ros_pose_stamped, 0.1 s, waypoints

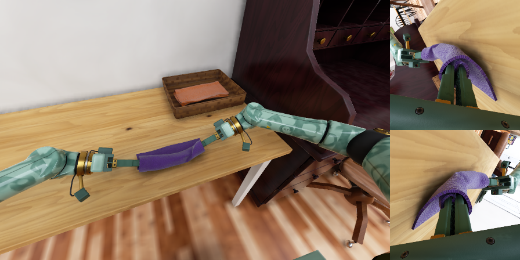R 511 -122 828, -5 89 -44, -58 33 74, 3. L 491 104 828, 5 -89 -44, 53 40 -75, 5. Base. Head -14 46. Camera 206 -20 1238, 68 -17 -72, -25 -97 0
right_pose: {position: {x: 0.5111, y: -0.1223, z: 0.8285}, orientation: {x: -0.273, y: 0.804, z: 0.509, w: 0.139}}
right_gripper: {position: 0.0030}
left_pose: {position: {x: 0.4908, y: 0.1043, z: 0.8281}, orientation: {x: 0.221, y: 0.820, z: -0.501, w: 0.165}}
left_gripper: {position: 0.0052}
base: {forward: 0.0000, left: 0.0000, turn_left: 0.000}
head: {pan: -0.250, tilt: 0.799}

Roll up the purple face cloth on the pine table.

right_pose: {position: {x: 0.5122, y: -0.1222, z: 0.8286}, orientation: {x: -0.273, y: 0.805, z: 0.509, w: 0.139}}
right_gripper: {position: 0.0000}
left_pose: {position: {x: 0.4915, y: 0.1051, z: 0.8297}, orientation: {x: 0.222, y: 0.820, z: -0.501, w: 0.165}}
left_gripper: {position: 0.0069}
base: {forward: 0.0002, left: -0.0002, turn_left: 0.000}
head: {pan: -0.248, tilt: 0.799}
